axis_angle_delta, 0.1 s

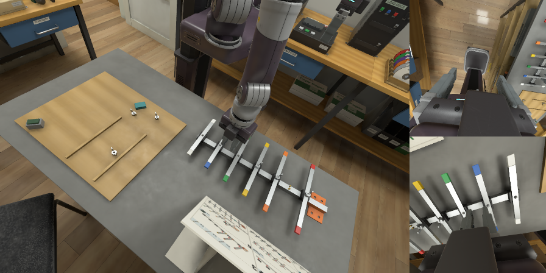R 273 -425 78, 2 0 -100, -100 9 -2, 23. L 350 25 321, 0 0 -100, 0 -100 0, 94. Base. Camera 323 -799 593, -20 54 -81, 82 55 16

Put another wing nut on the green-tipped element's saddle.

right position: -4.0 -0.5 0.0; rotation: 0.00 0.07 1.00 9.1
left position: 0.0 0.0 0.0; rotation: 0.08 -1.00 -0.01 0.1
base: 0.0 0.0 0.0
